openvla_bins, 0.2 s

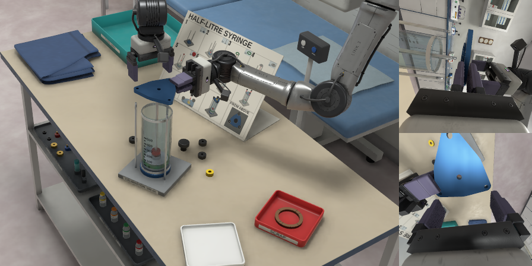R -133 -170 1659, -6 80 60, -85 27 -46, 94. L -62 -133 1687, -75 35 -56, 6 -80 -59, 10. Base. Camera 1191, 6 -80 -59

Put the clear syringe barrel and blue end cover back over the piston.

128 128 128 128 128 128 255 126 129 129 128 128 128 0 128 128 128
